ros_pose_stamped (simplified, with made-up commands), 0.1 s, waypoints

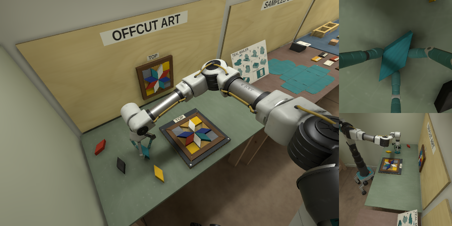R 565 -352 28, 0 0 -100, 67 75 0, 40, tips 0 -28 199, 23 15 199, -20 13 199. Base. Camera 302 43 788, 18 -66 -73, -98 -21 -5
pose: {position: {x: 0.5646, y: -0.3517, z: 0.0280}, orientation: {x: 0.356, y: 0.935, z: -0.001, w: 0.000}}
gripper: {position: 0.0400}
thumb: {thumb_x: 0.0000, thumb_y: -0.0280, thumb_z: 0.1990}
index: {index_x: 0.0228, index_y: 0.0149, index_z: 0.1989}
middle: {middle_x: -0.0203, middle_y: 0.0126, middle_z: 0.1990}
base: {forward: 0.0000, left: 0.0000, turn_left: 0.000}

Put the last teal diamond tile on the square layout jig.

pose: {position: {x: 0.5641, y: -0.3515, z: 0.0325}, orientation: {x: 0.356, y: 0.934, z: -0.001, w: 0.000}}
gripper: {position: 0.0255}
thumb: {thumb_x: 0.0000, thumb_y: -0.0223, thumb_z: 0.1986}
index: {index_x: 0.0198, index_y: 0.0089, index_z: 0.1980}
middle: {middle_x: -0.0183, middle_y: 0.0090, middle_z: 0.1982}
base: {forward: 0.0003, left: -0.0003, turn_left: 0.000}
